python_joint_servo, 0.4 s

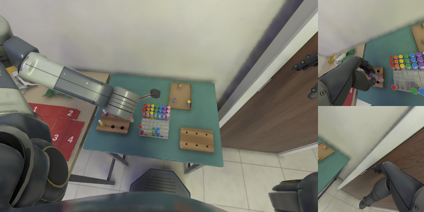R joints 82 75 -54 100 73 -91 8, 452 -421 1210, 0 0 -100, 100 0 0, 96, tips 15 -12 123, 21 106 124, 4 106 125, -13 107 122, -28 104 102. L joints 34 99 -115 129 -124 88 -49, 360 165 1039, -8 0 -100, -85 -52 7, 8, tips 15 -36 124, 24 -60 125, 6 -57 125, -10 -42 57, -22 -42 52. Torso joints 702. Base. Head 7 59. Camera 101 6 1548, 51 6 -86, 12 -99 0
right.servo_j([1.423, 1.314, -0.945, 1.751, 1.275, -1.580, 0.144])
right.gripper.move(0.096)
right.move_thumb(0.015, -0.012, 0.123)
right.move_index(0.021, 0.106, 0.124)
right.move_middle(0.004, 0.106, 0.125)
right.move_ring(-0.013, 0.107, 0.122)
right.move_little(-0.028, 0.104, 0.102)
left.servo_j([0.594, 1.729, -2.006, 2.256, -2.159, 1.538, -0.848])
left.gripper.move(0.008)
left.move_thumb(0.015, -0.036, 0.124)
left.move_index(0.024, -0.060, 0.125)
left.move_middle(0.006, -0.057, 0.125)
left.move_ring(-0.010, -0.042, 0.057)
left.move_little(-0.022, -0.042, 0.052)
torso.move(0.702)
base.move(0.000, 0.000, 0.000)
head.move(0.118, 1.028)

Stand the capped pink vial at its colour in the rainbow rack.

right.servo_j([1.426, 1.310, -0.947, 1.753, 1.274, -1.579, 0.143])
left.servo_j([0.318, 1.686, -1.916, 2.066, -2.049, 1.513, -1.008])
left.gripper.move(0.000)
left.move_thumb(0.017, -0.054, 0.117)
left.move_index(0.022, -0.050, 0.122)
left.move_middle(0.006, -0.050, 0.122)
left.move_ring(-0.011, -0.042, 0.056)
left.move_little(-0.021, -0.042, 0.051)
torso.move(0.703)
